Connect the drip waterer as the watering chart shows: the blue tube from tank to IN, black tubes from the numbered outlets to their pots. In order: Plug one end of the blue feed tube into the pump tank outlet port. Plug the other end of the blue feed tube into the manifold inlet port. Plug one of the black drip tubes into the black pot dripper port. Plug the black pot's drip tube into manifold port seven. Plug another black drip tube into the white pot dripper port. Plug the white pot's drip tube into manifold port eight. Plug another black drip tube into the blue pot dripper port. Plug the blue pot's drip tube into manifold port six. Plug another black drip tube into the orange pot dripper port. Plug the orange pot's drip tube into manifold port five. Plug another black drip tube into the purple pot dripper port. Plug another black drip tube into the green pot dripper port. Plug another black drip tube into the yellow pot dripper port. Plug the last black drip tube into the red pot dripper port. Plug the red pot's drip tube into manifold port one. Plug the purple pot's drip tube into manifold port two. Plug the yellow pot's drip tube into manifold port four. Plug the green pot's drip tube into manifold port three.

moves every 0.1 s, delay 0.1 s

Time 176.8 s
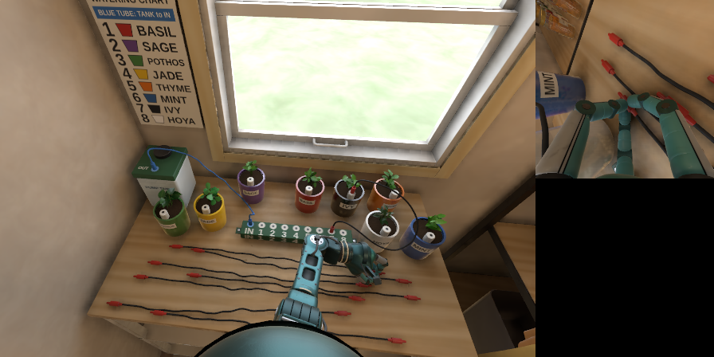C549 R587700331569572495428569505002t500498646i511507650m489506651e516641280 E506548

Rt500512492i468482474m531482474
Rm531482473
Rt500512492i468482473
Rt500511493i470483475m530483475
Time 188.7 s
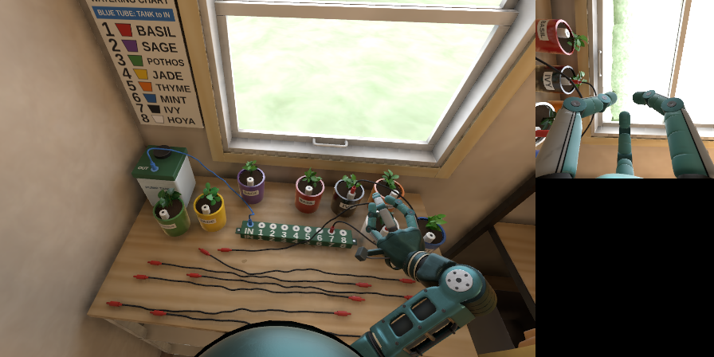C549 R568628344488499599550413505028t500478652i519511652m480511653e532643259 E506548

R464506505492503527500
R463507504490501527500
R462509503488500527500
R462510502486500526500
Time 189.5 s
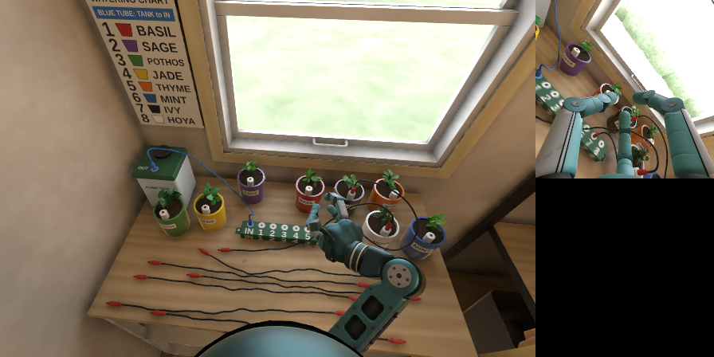C549 R536635346486526596595477520028t500478652i519511652m480511653e518648256 E506548

R461518497478496521500
R461520497476496520500
R461522496475495518500
R461524495474494517500
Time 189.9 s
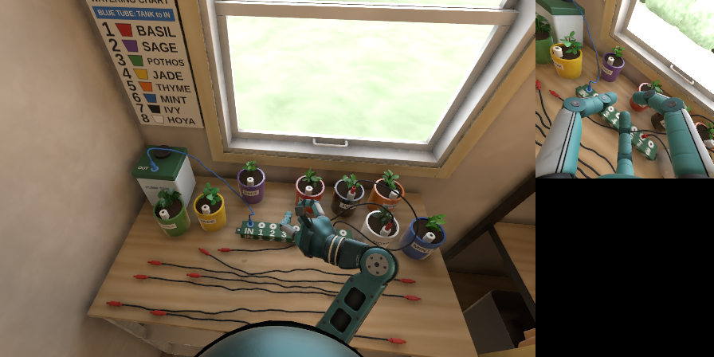C549 R519643345471548583596514526028t500478652i519511652m480511653e515648257 E506548

R462526495473494515500
R462528495472493513500
R462531496472492512500
R464533497472492511500
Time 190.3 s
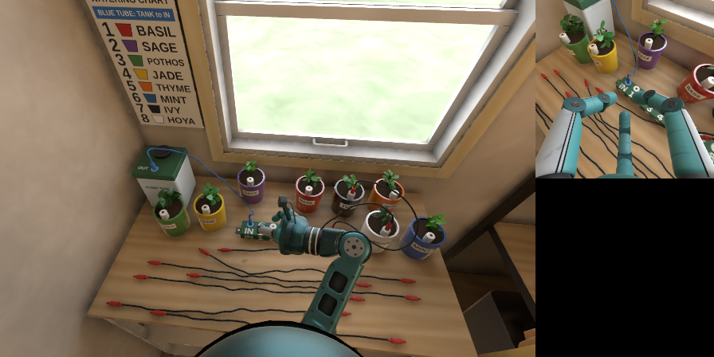C549 R502655342452567557587544522028t500478652i519511652m480511653e513648260 E506548

R465536499473491509500
R468538502476490507500
R472539507480493506500
R478538511483497506500
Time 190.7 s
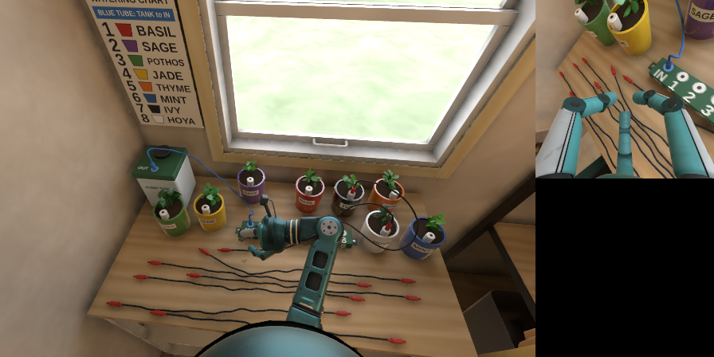C549 R487670341437575521578562512028t500478652i519511652m480511653e513645269 E506548

R485535515487501505500
R490531518490505504500
R494527515494506502500
R496522511496505501500
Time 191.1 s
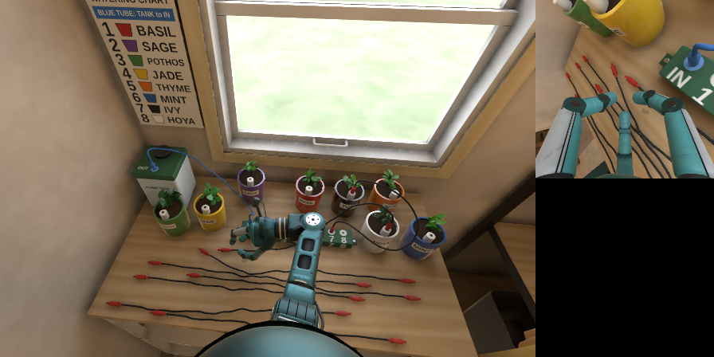C549 R479685346431572505572569498028t500478652i519511652m480511653e514640281 E506548

R497517505499503500500
R497512501
R498507499
hold
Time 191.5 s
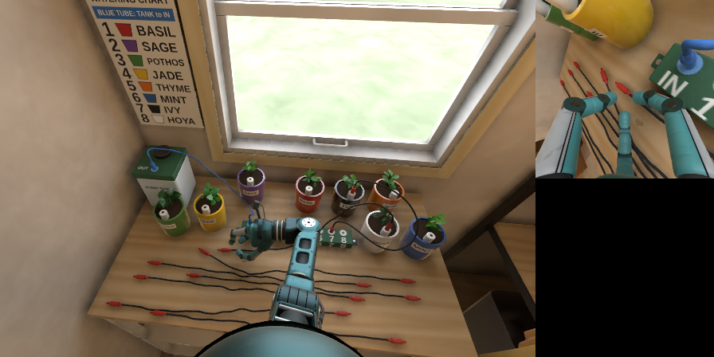C549 R478692349430571506571570493028t500478652i519511652m480511653e514638285 E506548

hold
hold
hold
R493505500
R485509501500501499500
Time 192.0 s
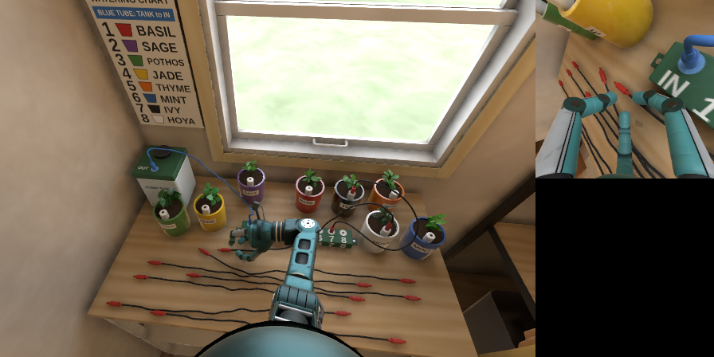C549 R477693349431572507571570493028t500478652i519511652m480511653e514638285 E506548

R481511502
R481511501500502500500
R485510501
R488510501
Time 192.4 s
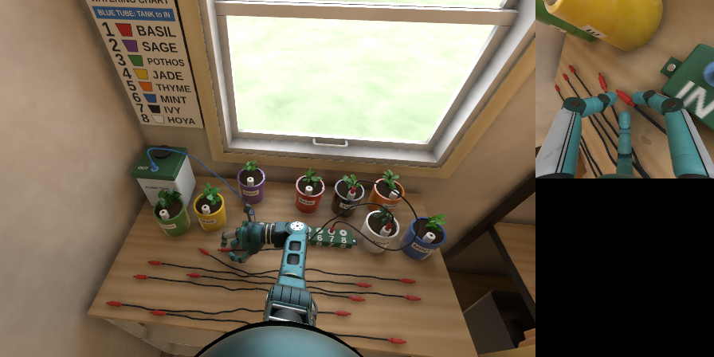C549 R470698349431572508572569492028t500478652i519511652m480511653e512638286 E506548

R492510502
R494508503
R497506503i503502501
Ri505503502m497502502
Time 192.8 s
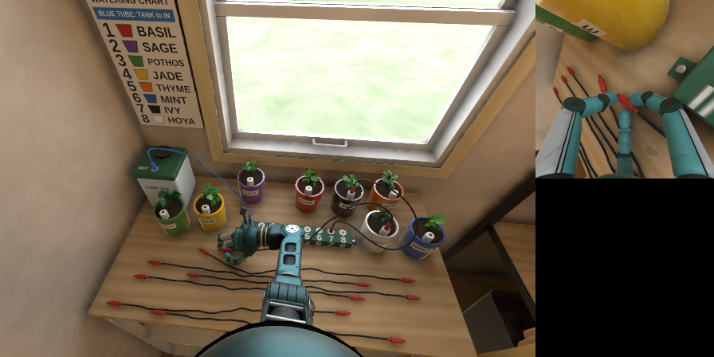C548 R467700350431572509571570491023t500478652i516509651m484510651e510638288 E506548

R498505502i506503502m496502502
Ri507504502m495503502
Rt500502500i502501502m498501502
Rt500504500i499499501m501500502
Rt500504500
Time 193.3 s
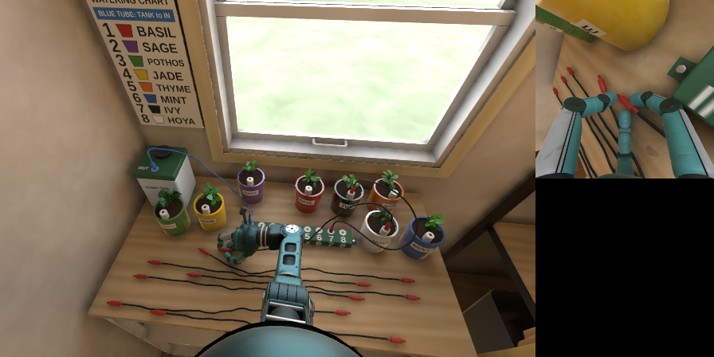C548 R467700350431572509571570491022t500479652i515509651m484509651e510638288 E506548

Rt500504500i498499501m501499501
Rt500504500i502501501m497502501
Rt500504500i503502501
Rt500504500
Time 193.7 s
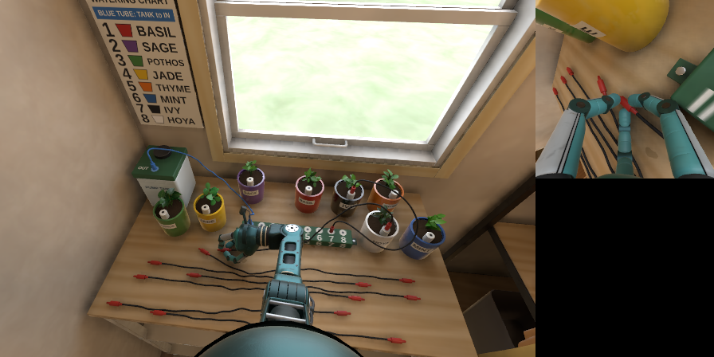C549 R467700350431572508571570491015t500484652i513507651m486508651e510637288 E506548

Rt500504500m497502502
Rt500502499i498499500m501500501
Rt500511493i485492492m513492493
Rt500522485i473484479m526485481
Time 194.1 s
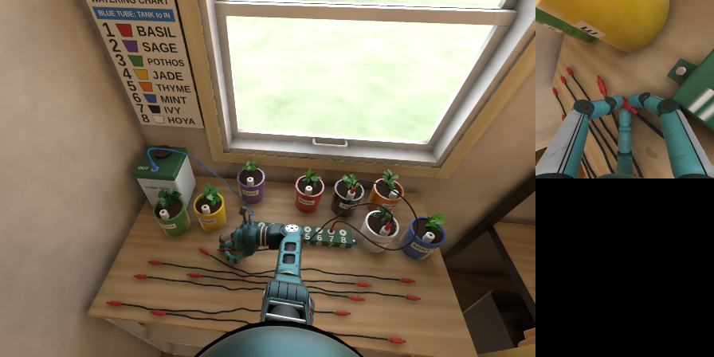C549 R467700350431572509571570491011t500489652i513507651m486508650e510637288 E506548

Rt500527480i465480468m534480470
Rt500521485
Rt500518487m534481470
Ri469482471m532482472
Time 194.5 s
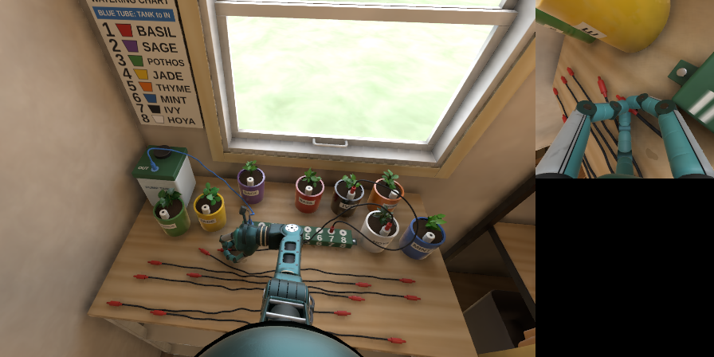C549 R467700350431572508571570492000t500499645i509505649m488507649e510637289 E506548

Rt500517488i468482470m532481471
hold
Rt500501497
Rt500492500
R500504500499500499500t500489499
Rt500495501
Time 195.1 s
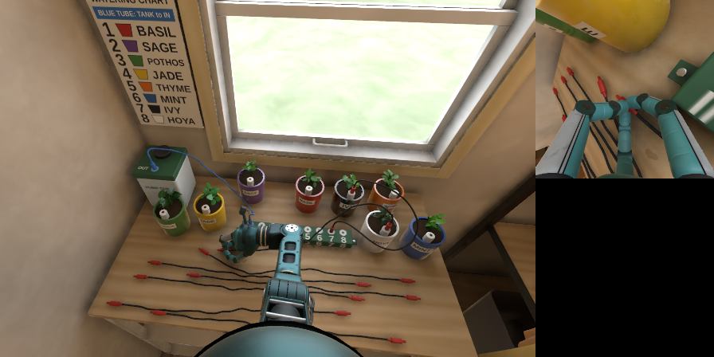C549 R467700350431572508571570492002t500496644i509505649m489507649e510637289 E506548

Rt500501501
Rt500505501
hold
hold
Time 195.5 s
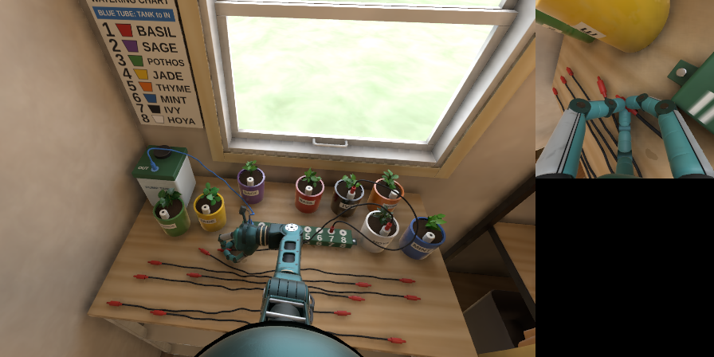C549 R467700350431572508571570491004t500493645i509505649m489507649e510637289 E506548

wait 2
R500499500
R501494500
R503485499
R506477495501499500500
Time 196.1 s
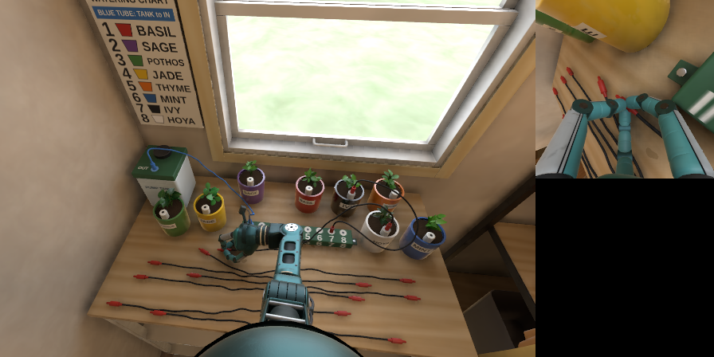C549 R467699350431572508572569491003t500494646i509505649m489507649e510637287 E506548

R511470485503497500500
R516466477505496500500
R520464475507496498500
R523464476510497495500
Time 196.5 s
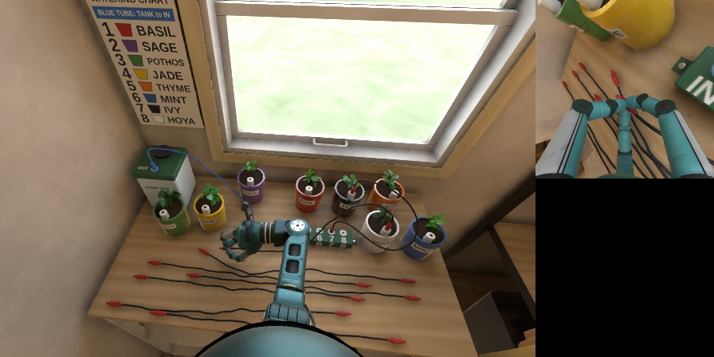C549 R471688345431572508572569496003t500494646i509505649m489507649e510643276 E506548

R525465479513499491500
R528469483516501487500
R532475486518503482500
R537482487519505479500
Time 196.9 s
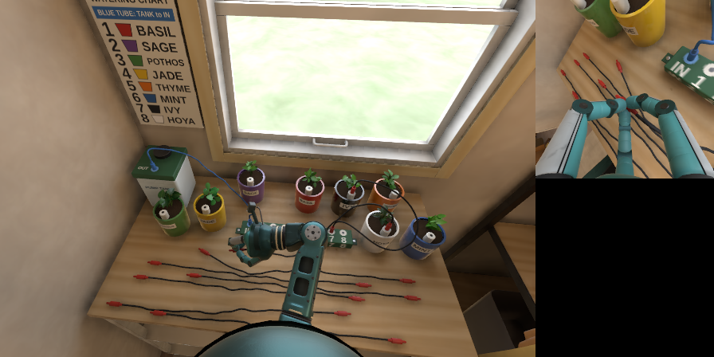C549 R482673336441578522581558509003t500494646i509505649m489507649e510647263 E506548

R542488489518508477500
R546492491517509475500
R550497494515509473500
R553500495512508472500
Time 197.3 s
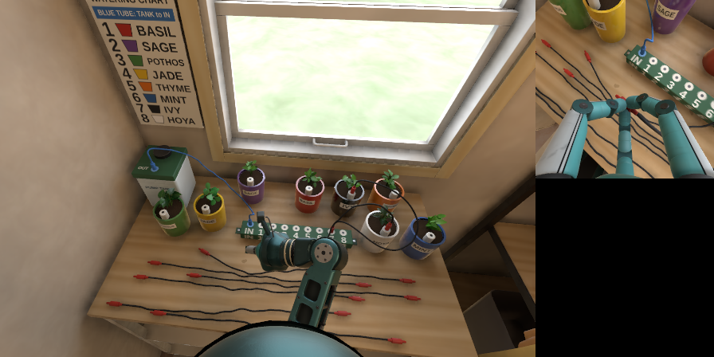C549 R500668332472583548596526511003t500494646i509505649m489507649e507650252 E506548

R554504497509506472500
R555506498507503471500
R555507500505499470500
R553507503502495469500
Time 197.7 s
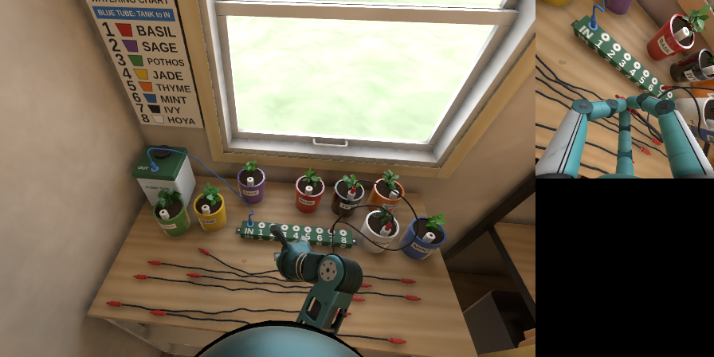C549 R523668331509579561599486504003t500494646i509505649m489506649e505650246 E506548

R550507507499492470500
R547506512497489471500
R542504517496485473500
R538504523494482474500
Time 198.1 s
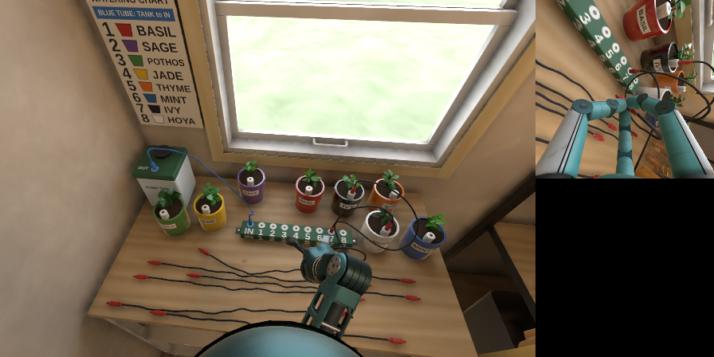C549 R545671333533569564584447514003t500494646i509505649m489507649e507650249 E506548

R533508528492480477500
R528514532490479480500
R521523532489481484500
R515528530490484488500
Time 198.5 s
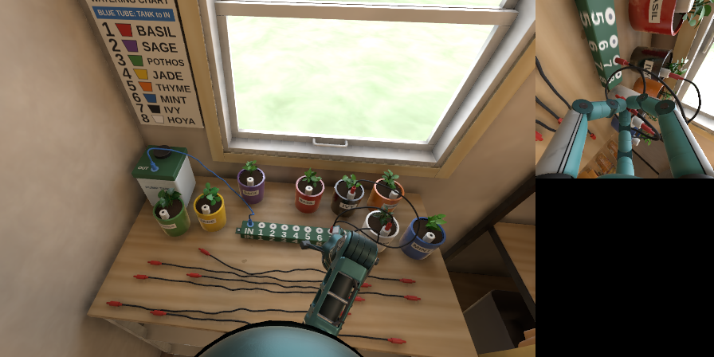C549 R559674345537564568554426540003t500494646i509505649m489507649e514648261 E506548

R509526527492488493500
R505520524495493496500
R502511520
R501505515
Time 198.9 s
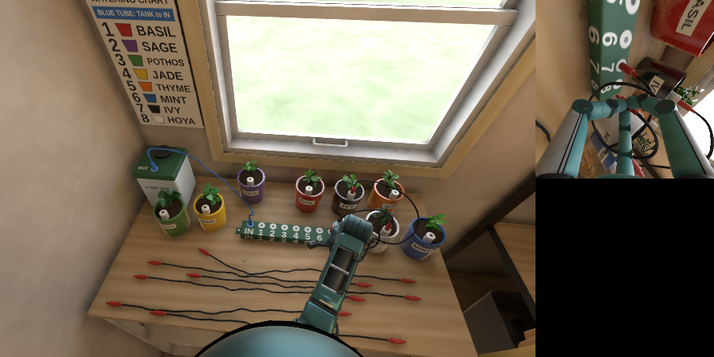C549 R564684356533567567536426557003t500494646i509505649m489507649e519644271 E506548

R501501509
hold
hold
hold
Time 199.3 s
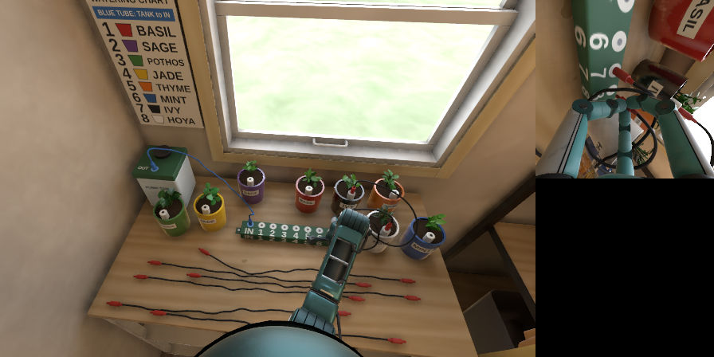C549 R564685360533567567536426557003t500494646i509505649m489507649e520642275 E506548

hold
hold
R500502500501501501500
R500504500502502501500
R499505500502502501500
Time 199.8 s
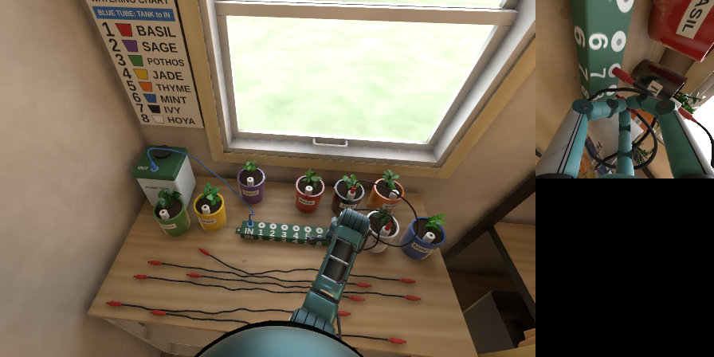C549 R564686360533567567536426556003t500494646i509505649m489507649e520642274 E506548

R499506500502502501500
R499507500
R500509499
R500510500
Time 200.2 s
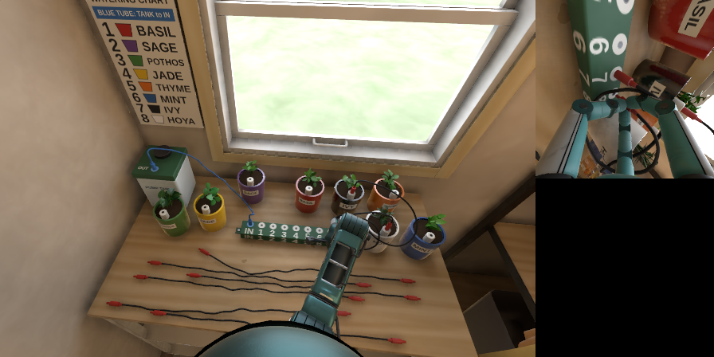C549 R564688360533565568539425553003t500494646i509505649m489507649e520643273 E506548

R500509500
R499507499
hold
hold
